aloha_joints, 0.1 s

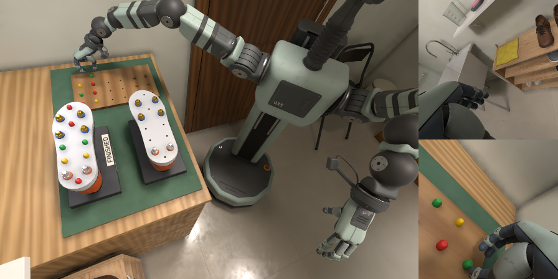R joints 154 59 -74 59 -28 -21 -4, 250 -810 67, 0 0 -100, 58 -81 0, 24, tips 13 21 104, 20 57 105, 5 58 105, -8 34 56. L joints 150 21 49 97 55 -18 -17, 545 135 249, 0 0 -100, -100 0 0, 81, tips 13 10 103, 18 -89 104, 3 -89 105, -11 -90 102. Torso joints 680. Base. Camera 750 -158 737, -53 -8 -84, -38 91 15
[2.618, 0.368, 0.848, 1.688, 0.965, -0.308, -0.293, 1.00, 0.013, 0.010, 0.103, 0.018, -0.089, 0.104, 0.003, -0.089, 0.105, -0.011, -0.090, 0.102, 2.690, 1.021, -1.292, 1.022, -0.488, -0.369, -0.065, 0.29, 0.013, 0.021, 0.104, 0.020, 0.057, 0.105, 0.005, 0.058, 0.105, -0.008, 0.034, 0.056, 0.680, 0.000, 0.000, 0.000]

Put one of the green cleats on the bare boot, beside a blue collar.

[2.618, 0.369, 0.848, 1.689, 0.964, -0.308, -0.293, 1.00, 0.013, 0.010, 0.103, 0.018, -0.089, 0.104, 0.003, -0.089, 0.105, -0.011, -0.090, 0.102, 2.675, 1.033, -1.280, 1.028, -0.482, -0.344, -0.073, 0.29, 0.013, 0.022, 0.104, 0.020, 0.057, 0.105, 0.005, 0.057, 0.105, -0.008, 0.034, 0.056, 0.680, 0.000, 0.000, 0.000]
